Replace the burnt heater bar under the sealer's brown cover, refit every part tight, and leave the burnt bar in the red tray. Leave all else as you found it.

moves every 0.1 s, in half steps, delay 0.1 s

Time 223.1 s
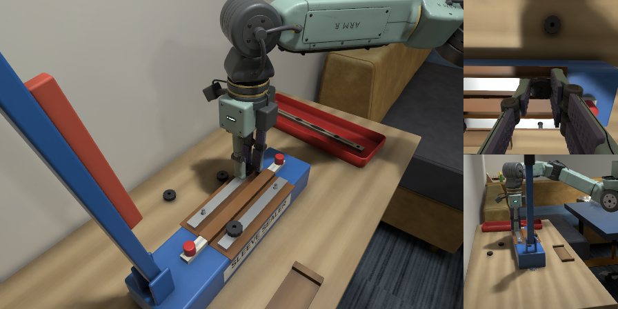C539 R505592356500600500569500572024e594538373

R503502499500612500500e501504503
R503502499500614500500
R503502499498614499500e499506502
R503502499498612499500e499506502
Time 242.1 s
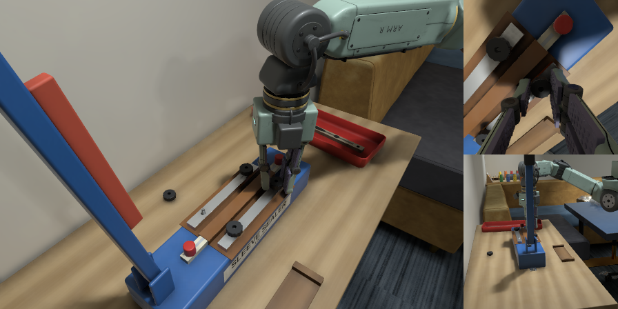C539 R518592346500600500600500501024e604538373

R503502499498602499500e502504501
R503502499500602500500e502504501
R503502499500596500510
R503502499500560500509
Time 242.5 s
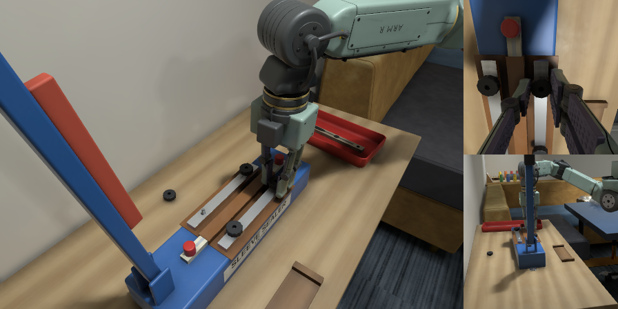C539 R518592346500600500574500432025e604538373

R500502500500522500500
hold
hold
R500498500
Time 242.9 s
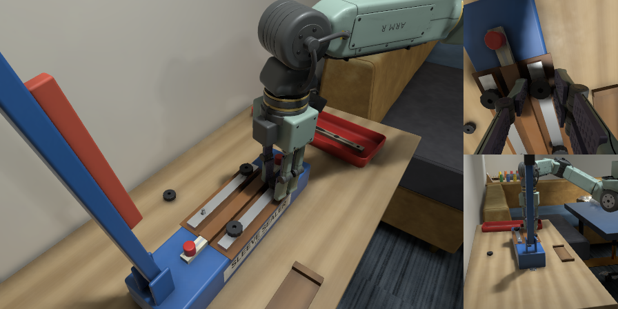C539 R518592346500600500560500420033e605535372

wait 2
R500500500500454500500
R500500500500408500500
R500500500500388500500e489550519
R500500500500388500500
